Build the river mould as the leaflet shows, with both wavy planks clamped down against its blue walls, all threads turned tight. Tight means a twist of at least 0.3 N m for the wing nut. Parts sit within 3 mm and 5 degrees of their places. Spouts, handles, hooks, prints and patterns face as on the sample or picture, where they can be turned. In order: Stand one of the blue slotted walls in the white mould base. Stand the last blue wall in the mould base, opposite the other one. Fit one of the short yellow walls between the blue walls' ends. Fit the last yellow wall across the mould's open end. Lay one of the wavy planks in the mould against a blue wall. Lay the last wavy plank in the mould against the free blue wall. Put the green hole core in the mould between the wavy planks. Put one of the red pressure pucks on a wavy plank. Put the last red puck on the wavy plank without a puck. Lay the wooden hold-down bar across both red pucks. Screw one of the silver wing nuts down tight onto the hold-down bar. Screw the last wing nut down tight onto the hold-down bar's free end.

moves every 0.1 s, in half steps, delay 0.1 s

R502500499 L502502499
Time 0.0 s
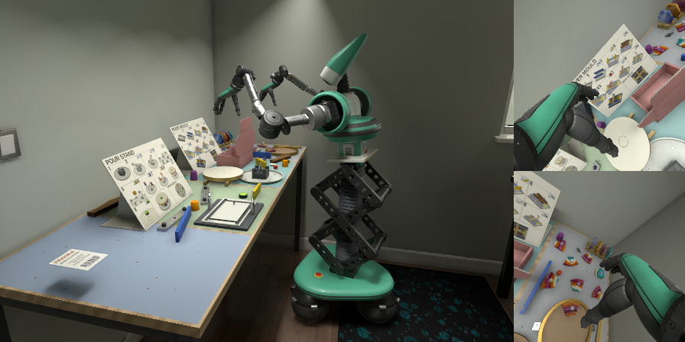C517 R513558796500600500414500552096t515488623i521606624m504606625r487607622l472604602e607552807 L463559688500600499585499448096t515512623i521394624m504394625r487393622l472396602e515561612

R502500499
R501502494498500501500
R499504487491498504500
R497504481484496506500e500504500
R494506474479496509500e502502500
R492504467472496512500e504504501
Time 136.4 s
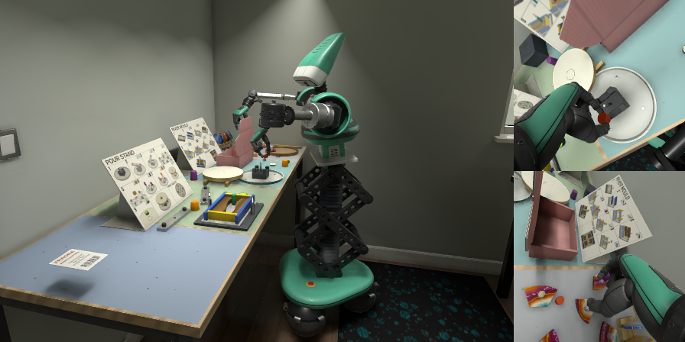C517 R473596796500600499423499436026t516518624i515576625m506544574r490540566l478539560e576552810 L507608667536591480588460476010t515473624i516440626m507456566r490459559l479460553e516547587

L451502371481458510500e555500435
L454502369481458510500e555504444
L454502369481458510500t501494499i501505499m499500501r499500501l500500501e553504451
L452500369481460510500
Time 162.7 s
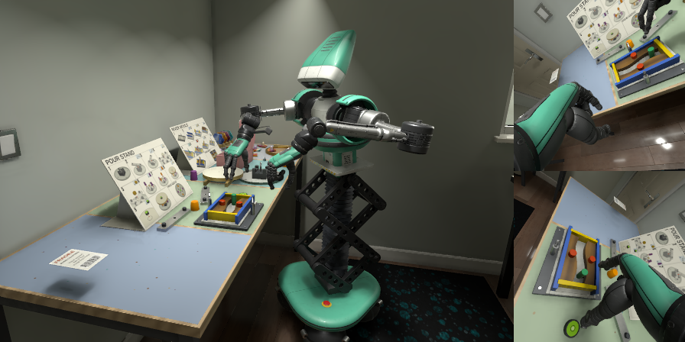C517 R480605584500600500442500418096t515488623i523603625m506606625r490541566l478539559e492561691 L515595515500600502600500494019t515477624i515429626m506457574r490460566l479461559e624557522

hold
hold
hold
hold
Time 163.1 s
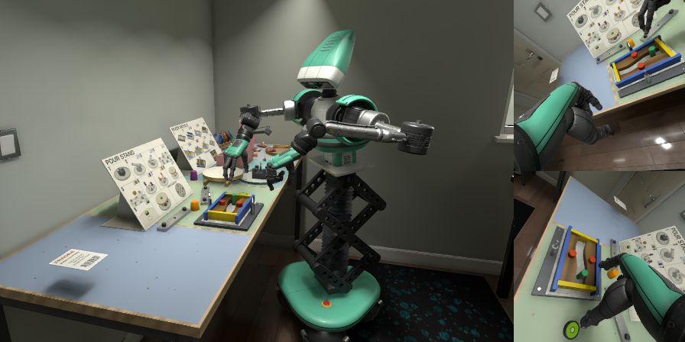C517 R479605583500600500442500418096t515488623i523603625m506606625r490541566l478539559e492561690 L515595515501600502600500494019t515477624i515429626m506457574r490460566l479461559e624557522

hold
hold
hold
hold
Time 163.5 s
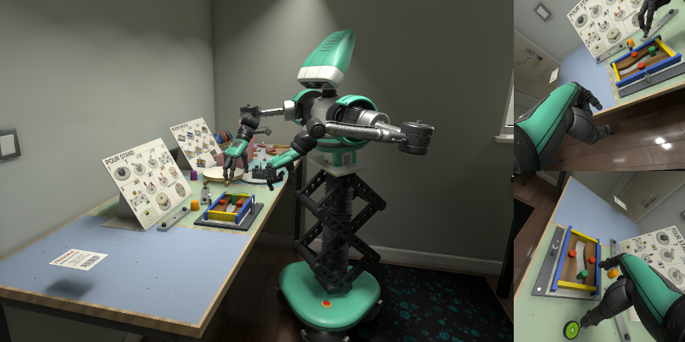C517 R479606583500600500442500418096t515488623i523603625m506606625r490541566l478539559e492561690 L515596515501600502600500494019t515477624i515429626m506457574r490460566l479461559e624557522

hold
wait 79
Re499494496
Re499476496
Re499460498
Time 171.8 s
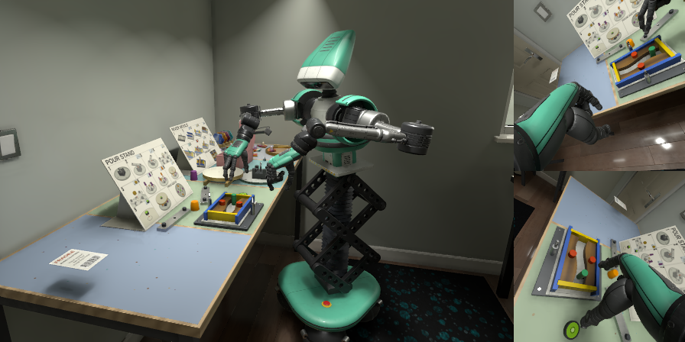C517 R479606583500600500442500418096t515488623i523603625m506606625r490541566l478539559e492560690 L515596515501600502600499494019t515477624i515429626m506457574r490460566l479461559e624557522

R502498500e499454496
Re499470494
hold
hold
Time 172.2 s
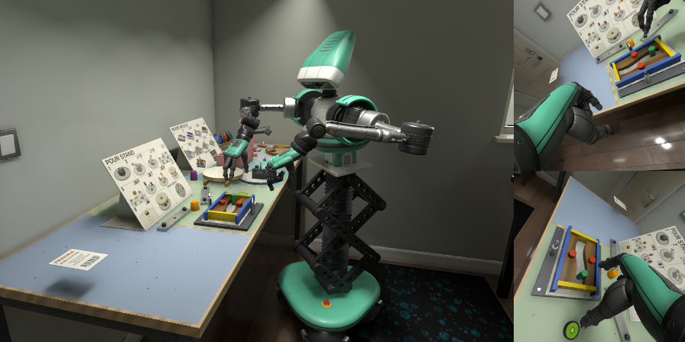C517 R479606583499600500442500418096t515488623i523603625m506606625r490541566l478539559e491551690 L515596515501600502600500494019t515477624i515429626m506457574r490460566l479461559e624557522

hold
R503500503
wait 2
R503478503t500509501i500497500m500495500
R501452511t500515501i500491500m500490500
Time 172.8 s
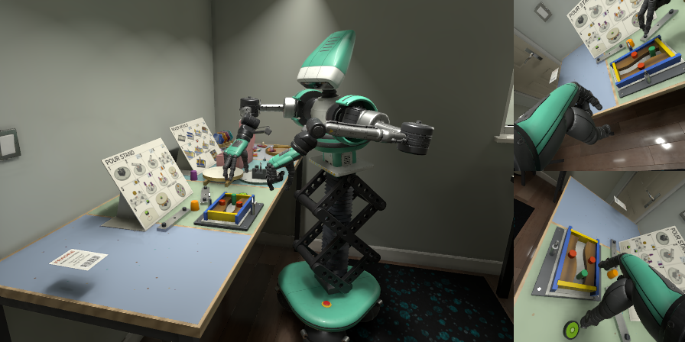C517 R479605583500600500442500418096t515488623i523603625m506606625r490541566l478539559e491551690 L515596515501600502600500494019t515477624i515429626m506457574r490460566l479461559e624557522

R501428539t500516501i500491500m500488500
R499420572t500513500m500488500
R498424600t500513500i500493499m500488500e508472595
R498436619t500514500i500490499m500488500e515480605
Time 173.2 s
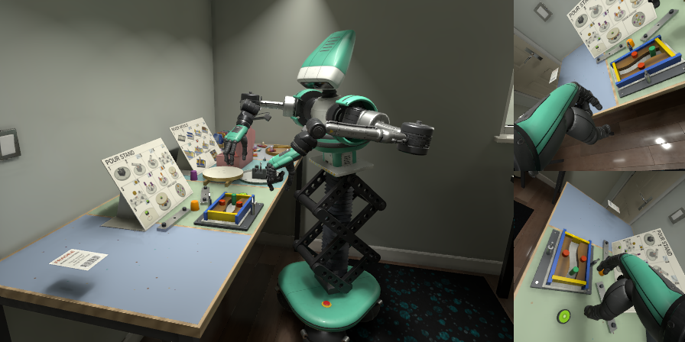C517 R479591593499600500442500419071t515506624i523592626m506592625r490541566l478539559e491546698 L515596515501600502600500494019t515477624i515429626m506457574r490460566l479461559e624557522

R496442625t500507500i500490500m500488500e524488611
R496446625t500504500i500488500m500488500e533494609
R496446625t500502500i500495500m500495500e542494605
R496446627i500495500m500496500
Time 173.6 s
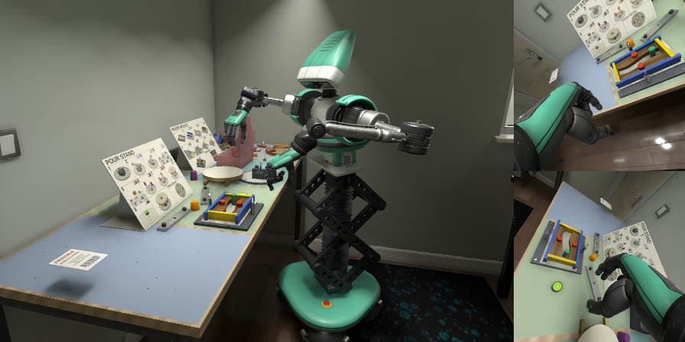C517 R477579618499600500442499419047t515516624i523579626m506577625r490541566l478539559e497542722 L515596515501600502600500494019t515477624i515429626m506457574r490460566l479461559e624557522

R496446627t500503500i500497500
R496446627t500502500i500498500m500498500r500500499
R496446627t500501500i500498500r500499500
R496446627500502498500t500502500m500498500
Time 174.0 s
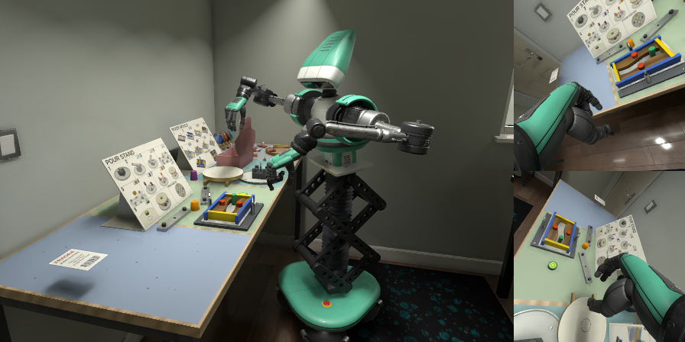C517 R476567644499600500442499419041t515519624i523575625m506575625r490540566l478539559e509543743 L515596515501600502600500494019t515477624i515429626m506457574r490460566l479461559e624556522

R498446627500514498500t500504500i500497500m500497500r500500498l501501498
R500448628500528500500t500501500i501500500m501500500r500501500l501500500
R505458631500540500500t500499500m500501500
R510470634500548498500i500501500m500502500r500500501
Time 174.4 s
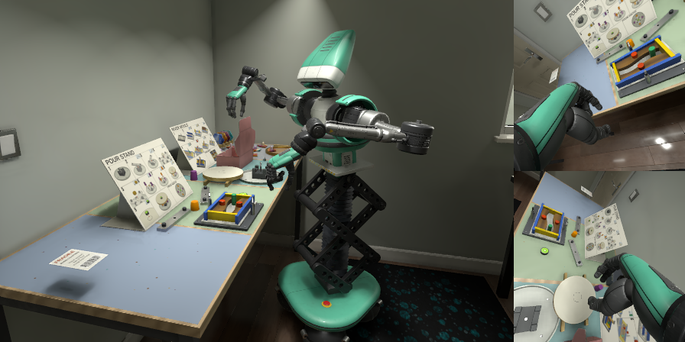C517 R475557670499600499432499427037t515521624i524574625m506573625r490540565l479539559e525545757 L515596515501600502600500494019t515477624i515429626m506457574r490460566l479461559e624556522

R518486634501552496500
R525498634502552499500
R531508635502554499500e582534528
R533514634502554499500e584538521
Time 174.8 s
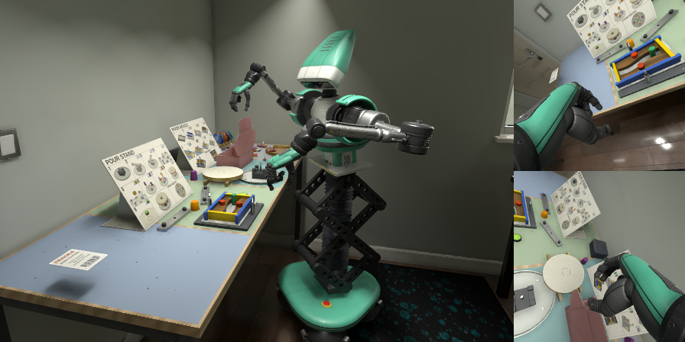C517 R479554697500600500410499456040t515519624i524574625m506574625r490540566l479539559e544550766 L515596515501600502600500494019t515477624i515429626m506457574r490460566l479461559e624556522

R535518634500552498500e580538511
R535518634500552498500e577532505
R535518634500554498500e570526499
R535516634502554499500e565520495
